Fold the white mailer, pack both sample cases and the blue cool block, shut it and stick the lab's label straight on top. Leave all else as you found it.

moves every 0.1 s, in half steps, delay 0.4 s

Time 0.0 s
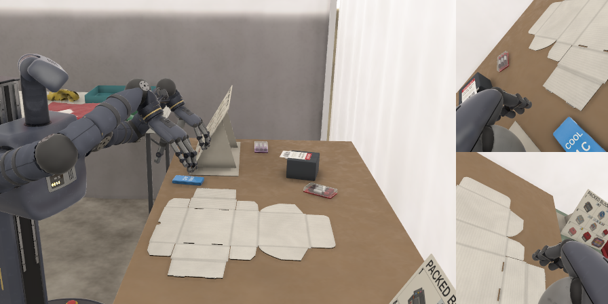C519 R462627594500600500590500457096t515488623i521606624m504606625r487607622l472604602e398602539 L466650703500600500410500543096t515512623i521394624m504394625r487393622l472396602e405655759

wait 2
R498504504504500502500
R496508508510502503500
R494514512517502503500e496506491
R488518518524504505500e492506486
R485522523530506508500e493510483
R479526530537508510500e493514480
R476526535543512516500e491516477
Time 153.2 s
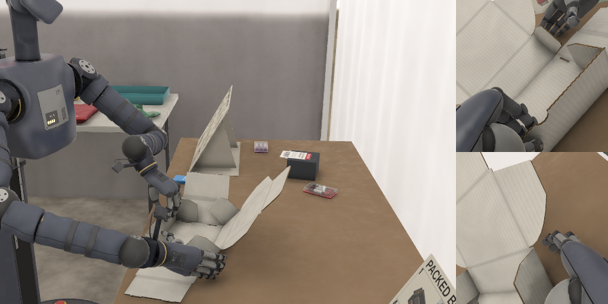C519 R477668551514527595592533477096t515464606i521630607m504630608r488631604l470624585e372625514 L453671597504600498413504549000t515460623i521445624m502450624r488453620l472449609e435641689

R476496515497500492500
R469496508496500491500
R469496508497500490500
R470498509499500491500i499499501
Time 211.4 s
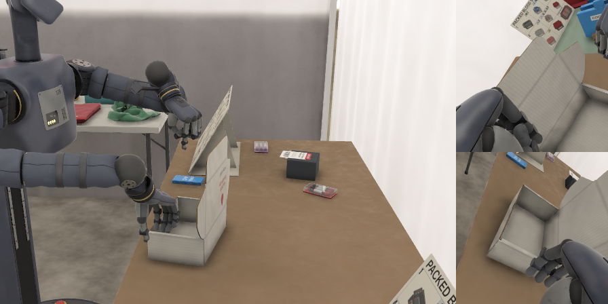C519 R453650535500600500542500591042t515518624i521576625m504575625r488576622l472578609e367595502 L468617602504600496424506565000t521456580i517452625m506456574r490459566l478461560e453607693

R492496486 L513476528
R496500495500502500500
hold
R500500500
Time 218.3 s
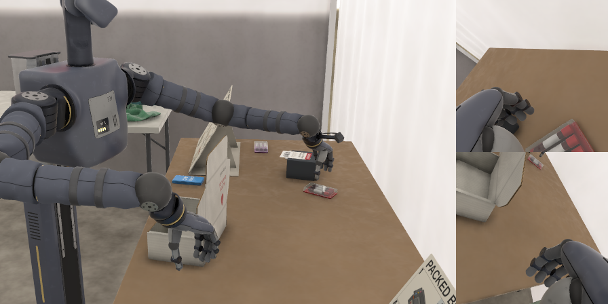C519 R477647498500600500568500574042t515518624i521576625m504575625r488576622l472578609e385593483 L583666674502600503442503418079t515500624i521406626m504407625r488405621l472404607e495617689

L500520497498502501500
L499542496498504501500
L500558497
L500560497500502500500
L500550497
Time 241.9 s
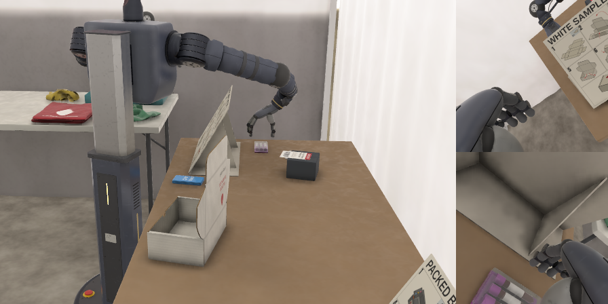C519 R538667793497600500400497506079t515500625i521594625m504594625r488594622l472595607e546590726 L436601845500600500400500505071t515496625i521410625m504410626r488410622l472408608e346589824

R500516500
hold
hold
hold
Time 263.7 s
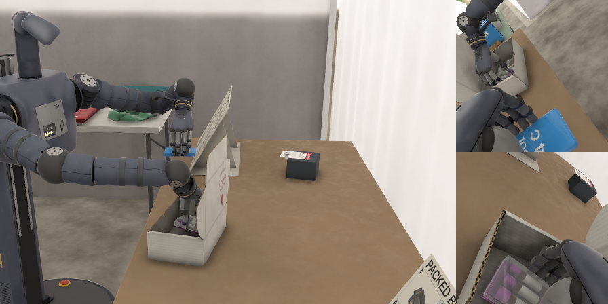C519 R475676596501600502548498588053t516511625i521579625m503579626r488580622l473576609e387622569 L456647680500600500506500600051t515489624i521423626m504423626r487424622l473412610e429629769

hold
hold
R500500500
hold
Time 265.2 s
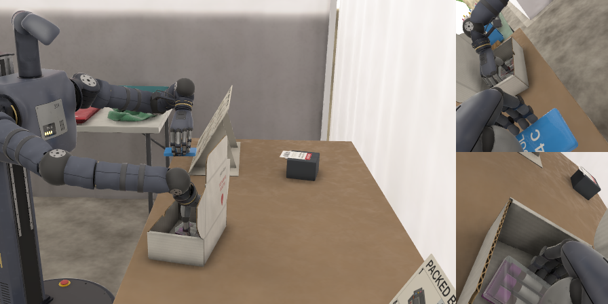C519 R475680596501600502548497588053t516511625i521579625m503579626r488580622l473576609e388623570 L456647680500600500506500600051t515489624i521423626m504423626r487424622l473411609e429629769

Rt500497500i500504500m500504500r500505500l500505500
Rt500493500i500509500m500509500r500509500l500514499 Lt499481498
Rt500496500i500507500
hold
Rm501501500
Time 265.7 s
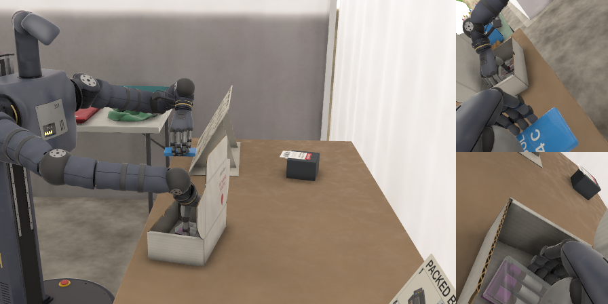C519 R475680596501600502548497588058t516508625i521581626m503581626r488581622l473578609e388623570 L456647680500600500506500600051t516490625i521423625m503424625r488424622l473411609e429629769

R500498500
R497472500
R496438501l500499501
R491406501
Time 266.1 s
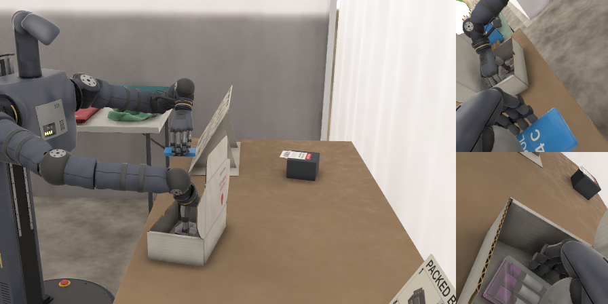C519 R475680596501600502548498588071t515503625i521589626m503590626r488590622l473592608e388623570 L456647680500600500506500600051t515490625i521423625m503424626r488424622l473411609e429629769

R485390503l500500501
R485398503e488450477
R488422504e491456484
R492456503
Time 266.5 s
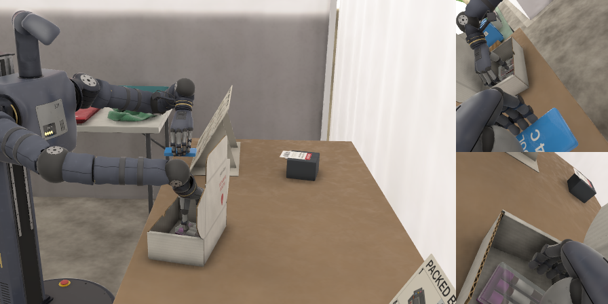C519 R475674596501600502548497587071t515503625i521589626m504590626r488590622l473592608e387620568 L456647680500600500506500600051t515490625i521423625m503424626r488424622l473411609e429629769

Rl500499501
hold
Rl500499500
Rl500501500
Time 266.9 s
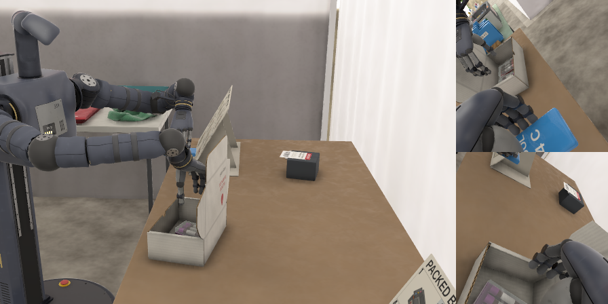C519 R472653597502600502548498588071t515503625i521589626m504590626r488590622l472591608e385610563 L456647680500600500506500600051t515490625i521423625m503424626r488424622l473411609e429629769

hold
R491498494l500501500
R469496481500504500500
R444494464500510500500
R422492450500514500500
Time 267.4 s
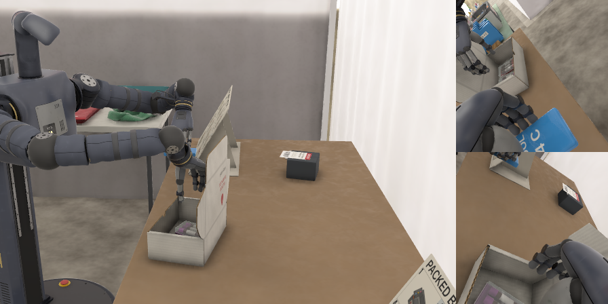C519 R472651597501600502548497588071t515503625i521589626m504590626r488590622l473590609e384609563 L456647680500600500506500600051t515490625i521423625m503424626r488424622l473411609e429629769

R408490443498516501500e406492427
R404490441498518501500e398488433
R406488442500516503500e396488444
R406490442500516503500 Lt498481497m501505499r500503499
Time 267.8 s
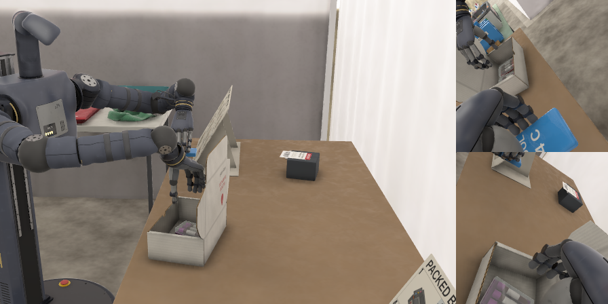C519 R466651593501600502551498586071t515503625i521589626m504590626r488590622l472592608e378609556 L456647680500600500506500600051t515490625i521423625m503424626r488424622l473411609e429629769

R414490446500516503500
R430492457498512501500
R455496471498508501500 L501500487
R479498488 L506502457500498500500t501481498
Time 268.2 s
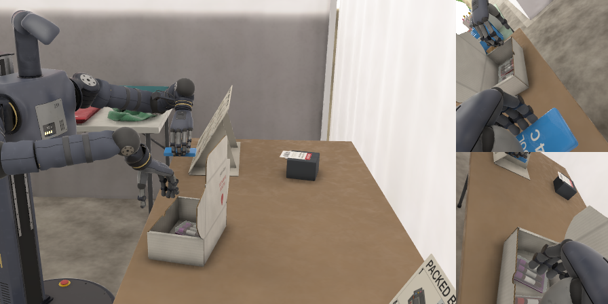C519 R446649581501600501561499579071t515503625i521589626m504590626r488590622l472591608e356608542 L456647680500600500506500600051t515490625i521423625m503424626r488424622l473411609e429629769

R496500498501500502500 L511504423
L515504391500498500500
L517504372497498500500
L515502366497496500500
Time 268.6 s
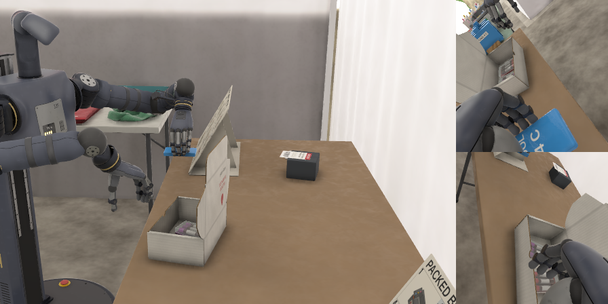C519 R432647572501600500568500573071t515503625i521589626m504590626r488590622l472591608e339607536 L456647680500600500506500600051t514490624i521424625m504423626r488424622l473411609e429629768

R500500500 L515502366
L516504365499498498500
L517504367499496498500
L517504367
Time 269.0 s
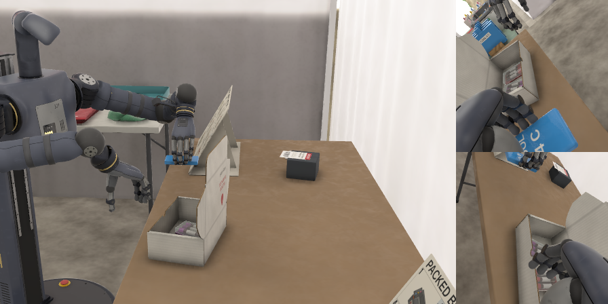C519 R430647571500600500569500573071t515503625i521589626m504590626r488590622l472591608e339607536 L459649658500600500505500600051t514490624i521424625m504423626r488424622l473411609e439633749

L516504365496496498500
L516504365
L517504370
L516506375497498500500
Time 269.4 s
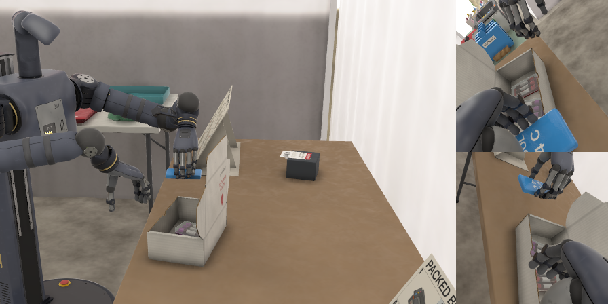C519 R431647571500600500569500573071t515503625i521589626m504590626r488590622l472591608e339607536 L462649633499600500503500600051t514490624i521424625m504423626r488424622l473411609e444633722

L514514389497496500500e467450396
L515542432e480464441
L520570476e493490483
L520586500e498510501
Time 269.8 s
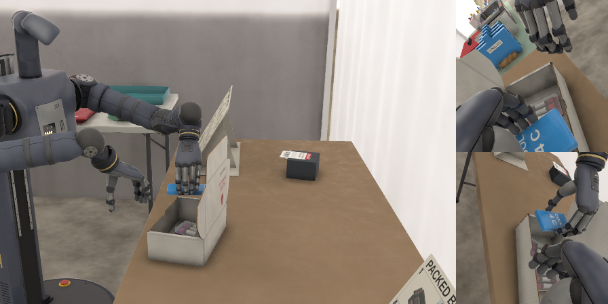C519 R431647571500600500569500573071t515503625i521589626m504590626r488590622l472591608e339607536 L467651601499600499501501600051t514490624i521424625m504423626r488424622l473411609e442627695

L517580503t502481498r499503500e496514498
L510564500e495512496
L503546498e495508496
L502528499e498502497
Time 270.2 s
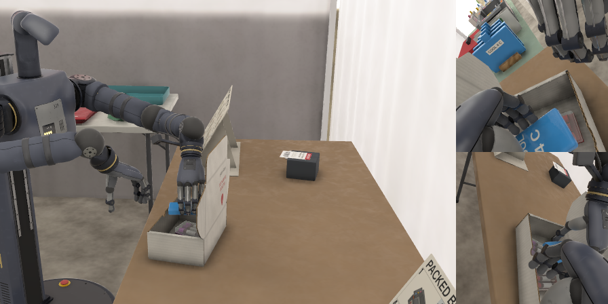C519 R430647570500600500569500573071t515503625i521589626m504590626r488590622l472591608e339607536 L469657585499600499500501600051t514490624i521424625m504423626r488424622l473411609e438620680

L500516500e499500498
hold
hold
hold
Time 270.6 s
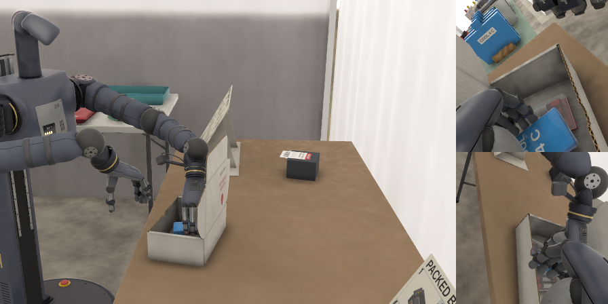C519 R430647571500600500569500573071t515503625i521589626m504590626r488590622l472591608e339607536 L472673585499600498499502600051t516490624i521424625m504424626r487424622l473411609e437622680

Lt500486499i500507499m500503499l500499500
Lt500496500i500502500m500501500r500501500
Lt500501500i500499500m500499500r500499500
Lt500502500i500498500m500498500r500497500l500498499
Lt500503500i500497500m500496500r500496500l500497499
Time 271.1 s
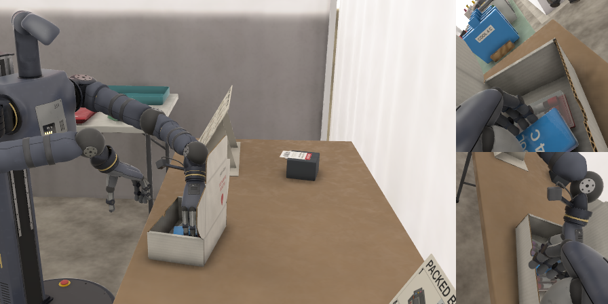C519 R430647571500600500569500573071t515503625i521589626m504590626r488590622l472591608e339607536 L472675585500600497499503600052t516490624i521423625m504424625r487424622l472411609e436622679

Lt500504500i500495500m500494500r500494500l500496498
L500500500t500507500i500489500m500489500r500487500l500493497
Lt499503500r500489500l500496498
L500500500l500497499
Ll499500500
L500492500t500499500r501500500l500502501
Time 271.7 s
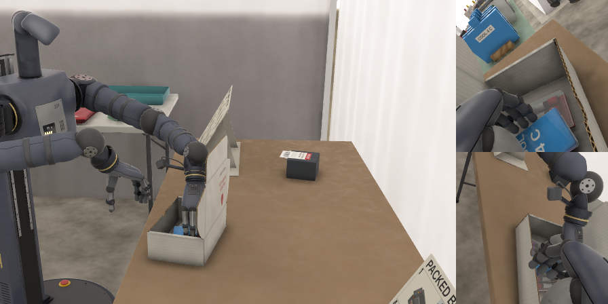C519 R430647571500600500569500573071t515503625i521589626m504590626r488590622l472591608e339607536 L472676585500600497499503600057t516493624i521421625m504421626r487421622l472408608e436622679

L498466501l500502501e510474510
L497436502e518454514
L491414504
L486410505
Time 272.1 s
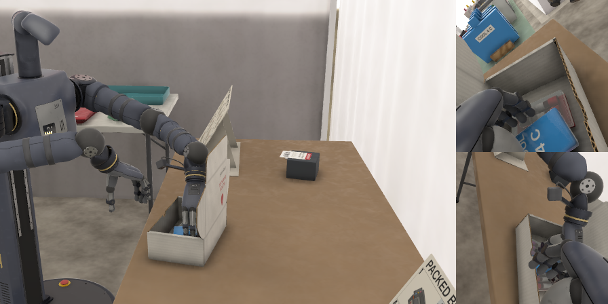C519 R430647571500600500569500573071t515503625i521589626m504590626r488590622l472591608e339607536 L472676585500600498499502600071t515497624i521410625m504411626r487409622l473406607e436622679

L486420505
L488442504
L491470501
L498490501
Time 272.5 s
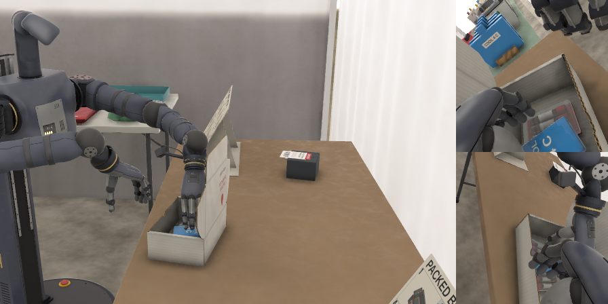C519 R431647571500600500569500573071t515503625i521589626m504590626r488590622l472591608e339607536 L471667585500600498499502600071t515496624i521410625m504411626r488410622l472408608e439615682

hold
hold
R500468500500506500500t500504500i500496500m500495500r500496500l500495501 L500490517497500500500
R500432500500512497500t500511500i500489500m500488500r500489500l500488501 L501480536493500500500
